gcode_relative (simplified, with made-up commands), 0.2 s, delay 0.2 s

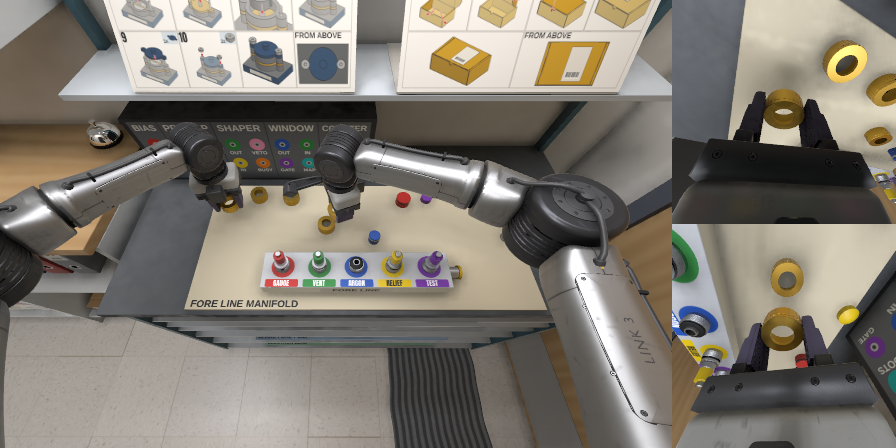R 577 -10 105, 6 -2 -100, 94 34 4, 42. L 615 266 77, 0 0 -100, 21 -98 0, 44. Base. Head 0 59. Camera 228 0 604, 52 0 -85, 0 -100 0

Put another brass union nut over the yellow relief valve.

T1 G91 G1 X-17.5 Y-16.5 Z8.3 A-0.8 B2.8 C23.7 S32.3
T2 G91 G1 X-34.1 Y-31.2 Z17.6 A-0.3 B-0.1 C16.7 S33.6
